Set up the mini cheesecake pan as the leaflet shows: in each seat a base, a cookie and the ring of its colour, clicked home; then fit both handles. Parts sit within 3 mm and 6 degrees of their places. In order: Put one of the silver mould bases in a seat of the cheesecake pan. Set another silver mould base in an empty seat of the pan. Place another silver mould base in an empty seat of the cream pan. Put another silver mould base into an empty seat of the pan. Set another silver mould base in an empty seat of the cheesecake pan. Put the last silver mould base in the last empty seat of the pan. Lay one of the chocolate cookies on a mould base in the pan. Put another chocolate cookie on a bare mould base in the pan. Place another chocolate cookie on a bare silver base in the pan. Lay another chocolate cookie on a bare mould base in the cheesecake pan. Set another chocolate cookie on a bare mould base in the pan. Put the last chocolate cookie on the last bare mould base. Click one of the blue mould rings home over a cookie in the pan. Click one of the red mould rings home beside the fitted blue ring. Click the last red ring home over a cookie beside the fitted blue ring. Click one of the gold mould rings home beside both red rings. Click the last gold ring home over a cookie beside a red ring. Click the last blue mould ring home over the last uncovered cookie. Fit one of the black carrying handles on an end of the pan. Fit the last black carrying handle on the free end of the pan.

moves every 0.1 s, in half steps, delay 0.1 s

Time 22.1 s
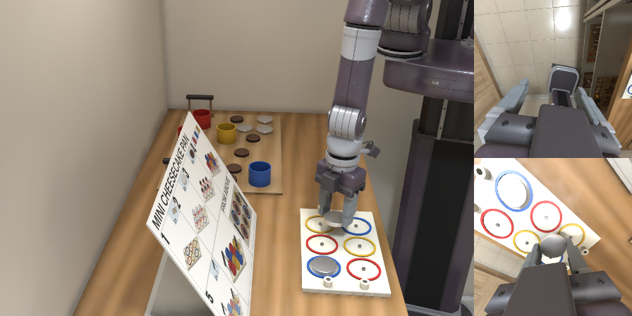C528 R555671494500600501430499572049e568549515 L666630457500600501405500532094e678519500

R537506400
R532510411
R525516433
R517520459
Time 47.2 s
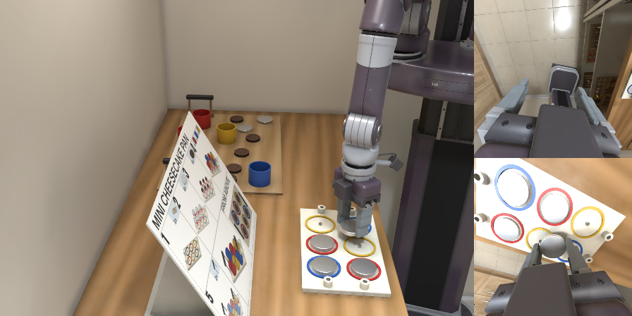C528 R564674490500600500451500587050e574552517 L666630457500600501405500532094e678519500

R511520476
R501516491
R499508502
hold
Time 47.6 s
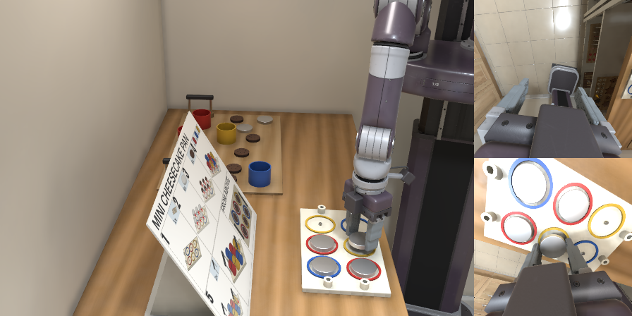C528 R566677485500600501451500587050e578558516 L666630457500600501405500532094e678519500

hold
hold
hold
hold
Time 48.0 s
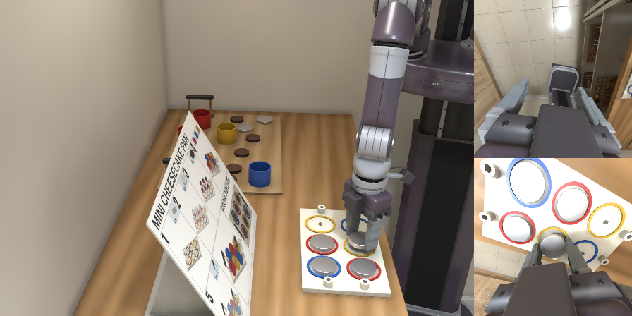C528 R566677485500600500451500587050e578558516 L667630457500600501405500532094e678519500

R499498502
R498498503
hold
hold
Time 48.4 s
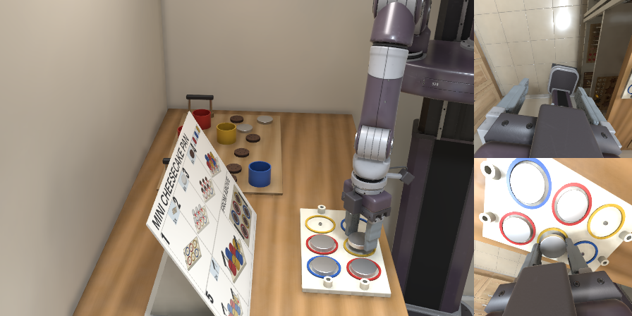C528 R566677485500600500451500587050e578558516 L666630457500600501405500532094e678519500

hold
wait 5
R503502502
R503506502
R500510500
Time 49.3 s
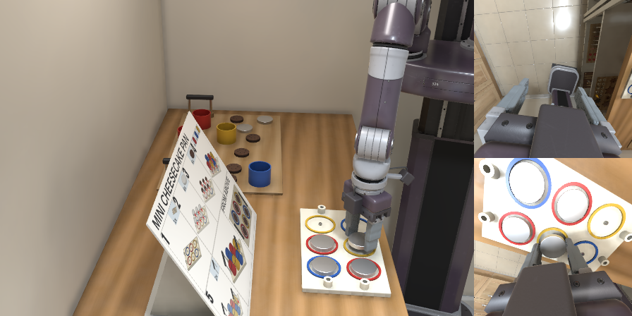C528 R566678485500600500451500587050e578559516 L666630457500600501405500532094e678519500

R497510501
R497508501
R500504500
R502502501
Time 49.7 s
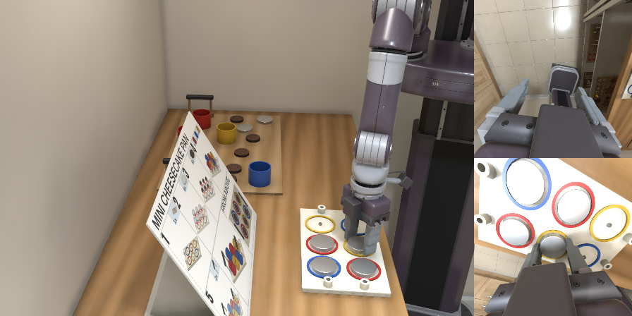C528 R566680485500600500452500587050e578561515 L666630457500600501405500532094e678519500

hold
hold
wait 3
R502498504
hold
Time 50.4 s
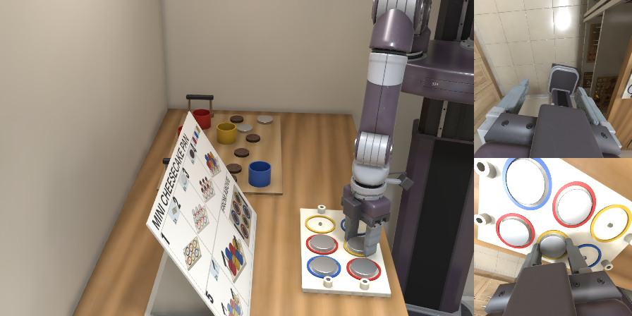C528 R566680485500600500451500587050e578561515 L666630457500600501405500532094e678519500

hold
hold
R499498502500500500511
hold
hold
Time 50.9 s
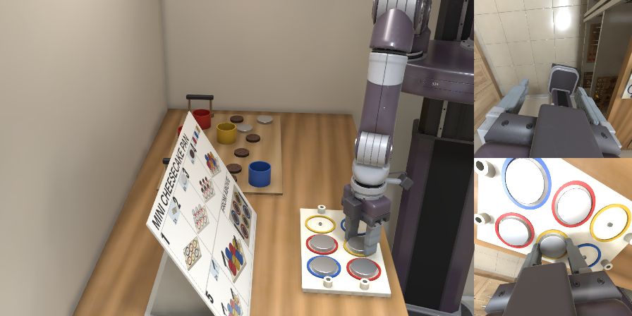C528 R566680485500600500451500587061e578561515 L666630457500600501405500532094e678519500

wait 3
R502490501
R501478503
R499458509
R493446522
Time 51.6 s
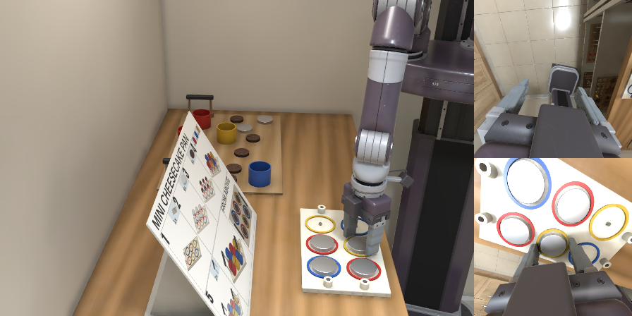C528 R566678485500600500451500587061e578559516 L666630457500600501405500532094e678519500

R480446552
R468456582
R460474601
R459490607
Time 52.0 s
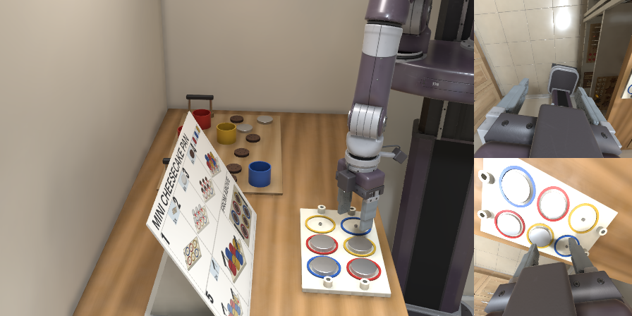C528 R562668495500600500451500587061e576548523 L667630457500600501405500532094e678519500

R459498610
R459498610
R458498608
R456500610
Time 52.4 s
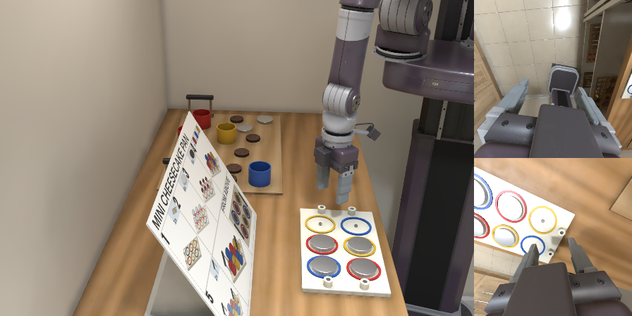C528 R554667517500600499451501587061e567543534 L666630457500600501405500532094e678519500

R458500611
R459498610
R459498610
R458498608e462500583 Le500498500
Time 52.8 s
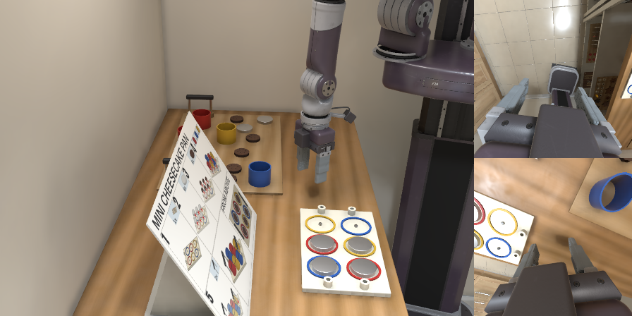C528 R545667540500600500451500587061e556541548 L666630457500600501405500532094e678519500

R456498607e466502588
R456498607e472502590
R456498607e480504589
R456498607e487506589
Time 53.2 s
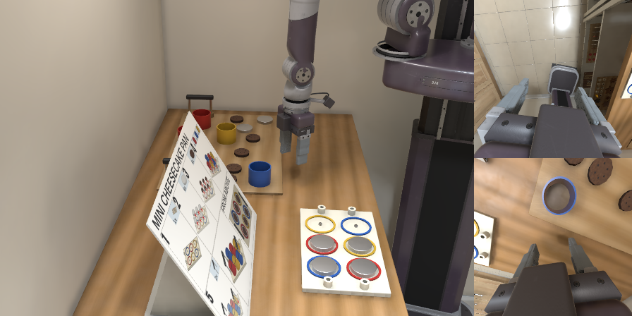C528 R536667563500600500451500587061e547541565 L666630457500600501405500532094e678519500

R455496609e489506586
R456498610e488508583
R458498611e491512580
R458498611e497514574 Le498500499
